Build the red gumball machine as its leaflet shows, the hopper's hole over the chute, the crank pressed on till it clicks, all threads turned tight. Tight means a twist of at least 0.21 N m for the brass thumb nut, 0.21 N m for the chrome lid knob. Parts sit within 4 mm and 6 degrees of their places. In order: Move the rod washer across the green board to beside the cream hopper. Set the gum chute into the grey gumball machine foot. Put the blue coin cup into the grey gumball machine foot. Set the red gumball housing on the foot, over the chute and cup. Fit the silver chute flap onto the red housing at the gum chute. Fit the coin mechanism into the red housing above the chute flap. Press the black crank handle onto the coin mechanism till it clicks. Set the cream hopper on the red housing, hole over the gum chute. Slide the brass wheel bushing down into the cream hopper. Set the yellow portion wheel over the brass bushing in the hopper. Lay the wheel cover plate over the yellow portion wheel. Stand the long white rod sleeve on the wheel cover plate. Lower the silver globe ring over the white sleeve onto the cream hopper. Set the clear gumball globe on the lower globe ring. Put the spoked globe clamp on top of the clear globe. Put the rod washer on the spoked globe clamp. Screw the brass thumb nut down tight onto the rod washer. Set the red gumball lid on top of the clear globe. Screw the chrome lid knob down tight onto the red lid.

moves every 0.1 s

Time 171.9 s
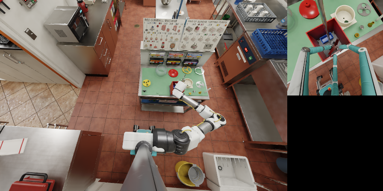C566 R603744380529589535550518415035t500476699i521512699m479512700e635682281

R500501501500500500500
R502505503499500500500
R503509504
R504512505
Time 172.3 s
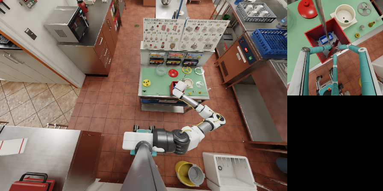C566 R603746381529589534550517415035t500476699i521512699m479512700e635682281

R504513505
R504513505
R503512504
R502510503
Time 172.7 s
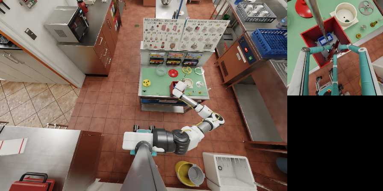C566 R605751383529590534550517415035t500476699i521512699m479512700e634684281

R501507502
hold
hold
Rt500502500i497499500m503499500
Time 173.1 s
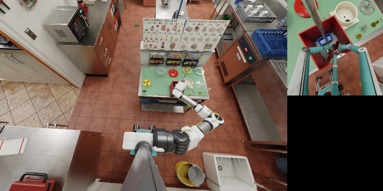C566 R606753383529589534550517415035t500476699i521512699m479512700e634685281

Rt500508500i493496500m507496500
Rt500512500i490494500m510494500
Rt500501500i498499500m502499500
Rt500504498i493496497m507496497
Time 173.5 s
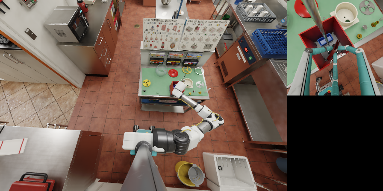C566 R606752383529589535550517415019t500483699i514508699m487508700e634685282

Rt500509497i489493496m511493496
Rt500511497i488493496m512493496
Rt500512497i492493497m508493497
Rt500514496i495493497m505493497
Ri494491497m506491497
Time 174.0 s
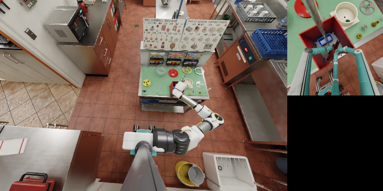C566 R606752383528589535550517415009t500485699i506506697m494506697e634685281

Rt500516495i493490496m507490496
Rt500515495i488491495m512490495
Rt500516495i487490494m513490494
Rt500518494i486489493m514489493
Rt500519493i486489492m514488492
Rt500520493i484488492m516488492
Rt500521492i483487491m517487491
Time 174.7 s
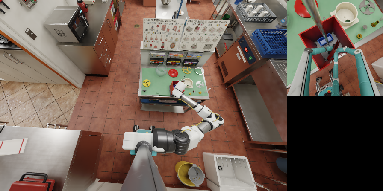C566 R606753383528589535550517415007t500485699i504506697m496506697e634685281

Rt500522492i482486491m518486490
Rt500523492i481486490m519485490
Rt500524491i480485489m520485489
Rt500525490i479484488m522484488
R499498499t500526490i478483487m523483487
R500494499500502500500t500527489i476483486m524482486
R500488499500503500500
R500479499500505500500
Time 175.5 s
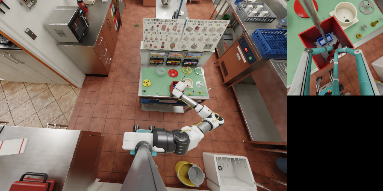C566 R606752383529589534548517414007t500485699i504506697m496506697e634684281

R499472499500506500500
R499464499500506500500
R499458499500506500500t500531487i472480483m528480483
R499455498500505500500t500533486i469479481m531478481
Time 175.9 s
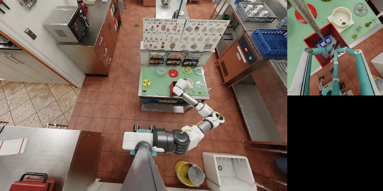C566 R606742383531590532543517411007t500485699i504506696m496506697e634682284

R499455497500506499500t500534485i468478480m532478480
R499456496500507499500t500535484i467477479m533477479
R499460495500507500500t500536484i466476478m534476478
R499471496500505500500t500537483i465476477m535475477
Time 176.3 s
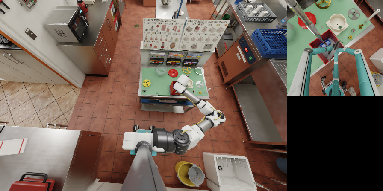C566 R606728382533589530537517408007t500485699i504506696m497506697e634678287

R499483497m535475476
hold
Ri465475476
hold
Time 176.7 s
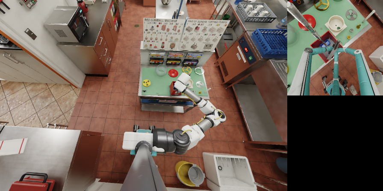C566 R607725382534590529534517408007t500485699i504506696m497506697e633677287

hold
R500498495500502507500
R503498491501504514500
R505498488502505519500
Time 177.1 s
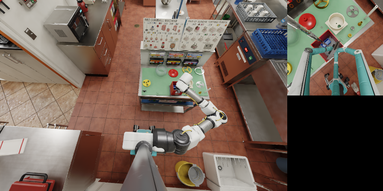C566 R607725380527592528530520407007t500485699i504506696m497506697e635676285

R506498486502505521500
R506497487502505522500
R505498489503506523500
R506498490503506523500
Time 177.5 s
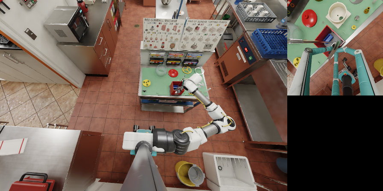C566 R607725377505595530519528406007t500485699i504506696m497506697e640671274

R505499490503506522500
R506500492503506522500
R506501495502506522500
R506501499499506520500
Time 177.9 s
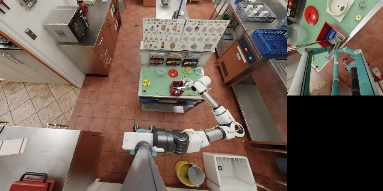C566 R608726375484593532505534406007t500485699i504506696m497506697e644665264

R505501502494506518500
R503502506488505514500
R501501509483504511500
R500500511479503507500
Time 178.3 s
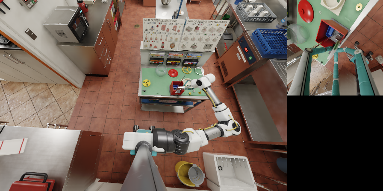C566 R609727377471593521494521402007t500485699i504506696m497506697e642667268

R499500511478502505500
R499500511477502503500
R498499511478501502500
R498498507484500501500
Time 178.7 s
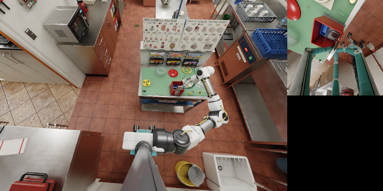C566 R609728379466594498492495400007t500485699i503506696m497506697e635673286

R498497503491500500500
hold
hold
R499498499
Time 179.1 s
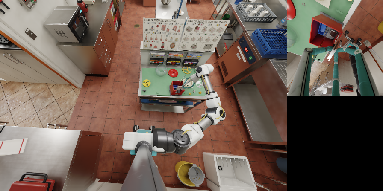C566 R609728379467594493492490401007t500485699i503506696m497506697e632674292

hold
R498501500500500501500
R498505498500500502500
R498509498500500503500
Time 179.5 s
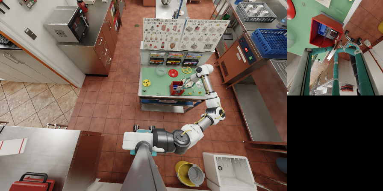C566 R609729379465594493492490401007t500485699i503506696m497506697e632674292

R498511498501500503500
R498509498501501503500
hold
R499501498
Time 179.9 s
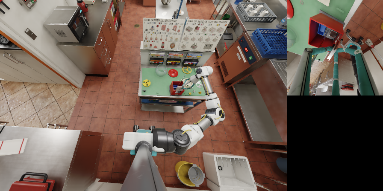C566 R608732379463593494492490401007t500485699i503506696m497506697e632676291

hold
hold
R499499499
R499499498500499500500
hold
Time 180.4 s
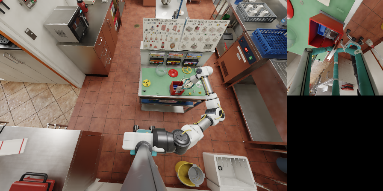C566 R608733379463593494492490401007t500485699i503506696m497506697e632676291

R499499498
hold
R499499498
R498499498
R498499497
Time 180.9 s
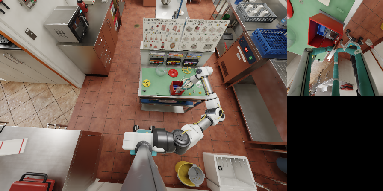C566 R608733379463593494493490401007t500485699i503506696m497506697e632676291

R498499496
R499499495
R499499495
R499500496
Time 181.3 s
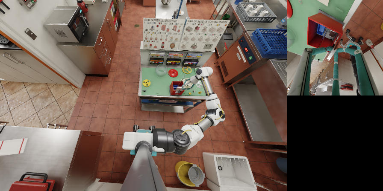C566 R608733378463593494493491401007t500485699i503506696m497506697e632676290

hold
R498500498501500500500
R498499497503500500500
R498499495506500500500
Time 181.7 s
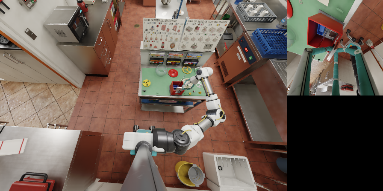C566 R608734377462593495492492401007t500485699i504506696m497506696e633676288

R498499493509500500500
R499499493510500500500
R499499492511500500500
R499500492511500500500
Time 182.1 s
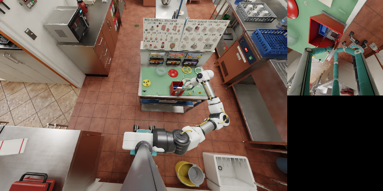C566 R608734377462593505492502400006t500485699i504506696m497506696e637675281

R498499493510500500500
R498499495
hold
hold
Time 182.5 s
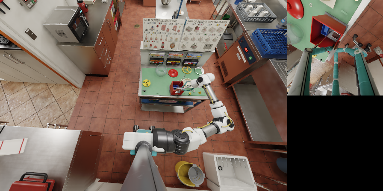C566 R608734376463592513492511401006t500485699i504506696m497506696e640673274

hold
hold
hold
R500498499
R501498498501501499500
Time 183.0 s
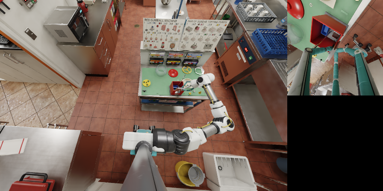C566 R608734376462592513492511401006t500485699i504506696m497506696e640673274

R502498498
R503498498
R500498499501500498500
R498499500500500496500i465476477
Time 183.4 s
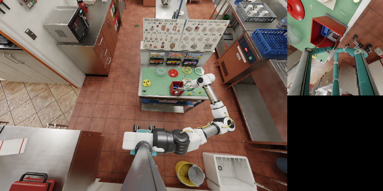C566 R609734376464592514492512401006t500485699i504506696m497506696e640673273

R496499499500500494500
R495499499500500494500
R496500499500500495500
R497501499
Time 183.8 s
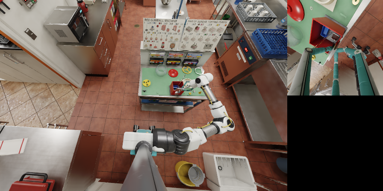C566 R609735376469594514493512401007t500485699i504506696m497506696e640673274

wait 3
R499498498
hold
hold
R499502499500500501500
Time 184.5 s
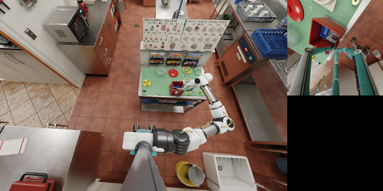C566 R609735376470594514493512401006t500485699i504506696m497506696e640673274

R499508499
R499515499
R499520499501500501500
R499524499
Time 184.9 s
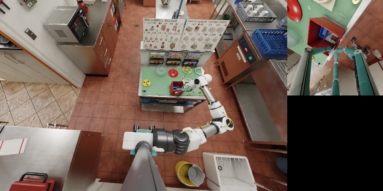C566 R609739376469594514493512401006t500485699i504506696m497506696e640675274

R499525498
R499524499
R499522499
R499517499
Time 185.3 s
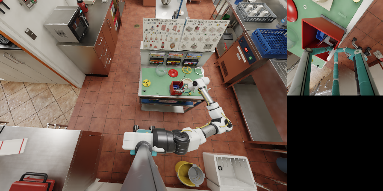C566 R609748376468594514493512401007t500485699i503506696m497506696e639677273

R499512498
R499506499
R499502499
hold
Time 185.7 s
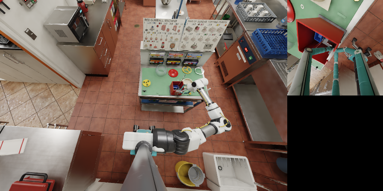C566 R609751376468594514492513401006t500485699i504506696m497506696e639678273

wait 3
Rm534476477
Rt500527489i476482486m524482486
Rt500508497i498495498m502494498
Rt500494501i514504503m486504503
R498499499t500492501i515505503m484505503
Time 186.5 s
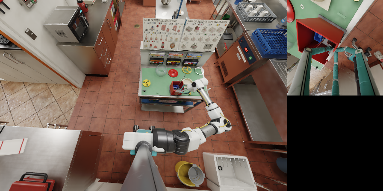C566 R609751376468594514492513401016t500483699i510507698m490508698e639678273

Rt500491501i514505503m485505503
hold
Rt500499500i502501500m498501500
R500496498t500502500
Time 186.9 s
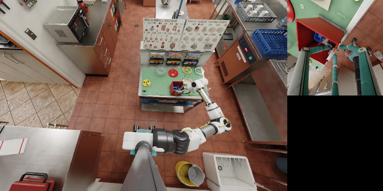C566 R608752376468594514492513401034t500476700i520511699m480511700e638678273

R503481497m501500500
R506465495499502500500
R500457491497507502500
R491460486494515504500
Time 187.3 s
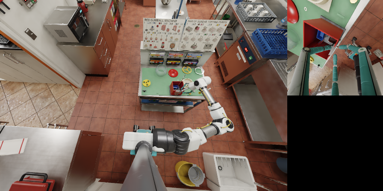C566 R610744375468594514490512401032t500478700i520511699m481511700e640675272

R477468481490525507500
R464475478486534510500t500499500m499500500
R455480477483539511500
R450484478482542511500
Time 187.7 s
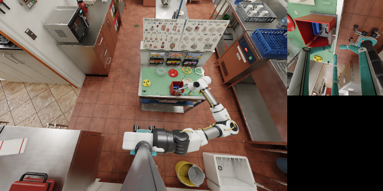C566 R598734368464592513453494412033t500477700i520511699m480511700e642671268

R445489483480543510500e501497499
R440494489480543508500
R434500497479543505500
R431506504479543503500
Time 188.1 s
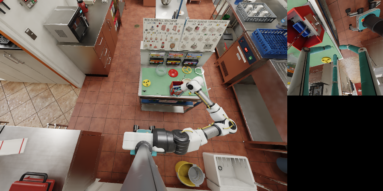C566 R579733365462592511419473447033t500477700i520511699m480511700e641672271

R430511511480544500500
R432514515480544498500
R434516518481545496500
R436517520482545495500
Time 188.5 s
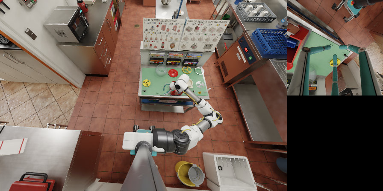C566 R559738369469595507405469498033t500477700i520511699m480511700e632683286

R437519521483545494500
R438519521485545494500
R439519522486546493500
R440520522487546492500
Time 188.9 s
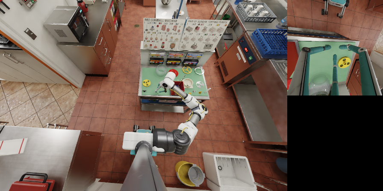C566 R540745376478598503416480550033t500477700i520511699m480511700e616693304

R440520522488546491500
R440521523489546490500
R441520523491546490500
R441520523492546490500
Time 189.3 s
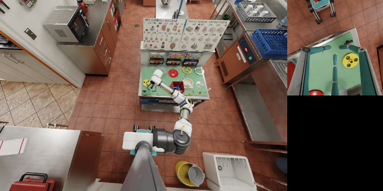C566 R522752384489599498450496587033t500477700i520511699m480511700e594699318

R444522521494545490500
R448524519496542490500
R458531515497534491500
R469535511499525493500
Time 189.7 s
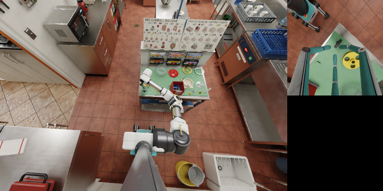C566 R508761390498600495493505600033t500477700i520511699m480511700e572701326

R482528506500514496500
R491516502
hold
hold
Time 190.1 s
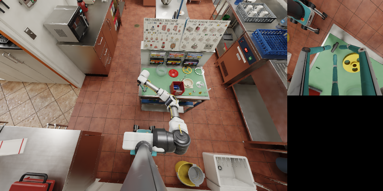C566 R505767391500600495501505600033t500477700i520511699m480511700e565703326

hold
R499499499500500500500
hold
R499503499
R499511500e500500500
R499517500500500501500
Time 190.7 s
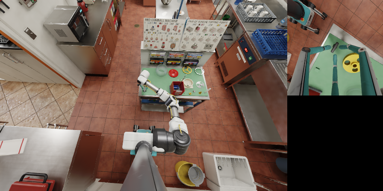C566 R505768391500600495502505600033t500477700i520511699m480511700e565703326

R499519500
R499514500
R499508499
R499503499
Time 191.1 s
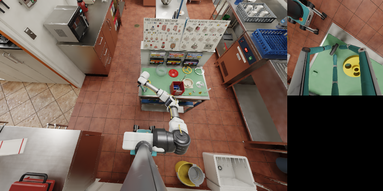C566 R505773391500600495502505600033t500477700i520511699m480511700e565704325

hold
Rt500506500i496498500m505497500
Rt500512500i491495500m510495500
Rt500512500i490494500m511494500
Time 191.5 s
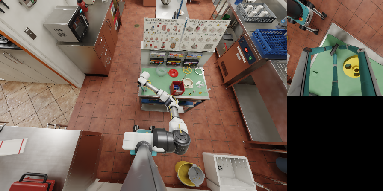C566 R505774391499600495501505600023t500483700i516509699m485509700e565704325

Rt500504499i496498499m505497499
Rt500512495i486491494m514491493
Rt500522490i475484487m525484486
Rt500527488i472481485m528481484
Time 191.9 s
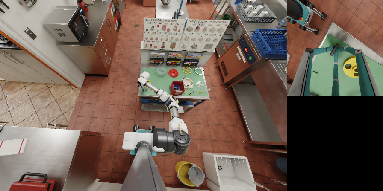C566 R505774391499600495501505600007t500487699i505507697m496507697e565704325

Ri477483487m523482487
Rt500527489i476481487m524480487
Rt500526489i476481486
Ri476480486
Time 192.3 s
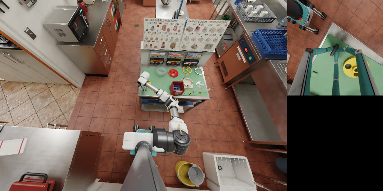C566 R505774391499600495501505600006t500488698i505507697m497507697e565704325

hold
Rm522479486
hold
R499497499
R500488498
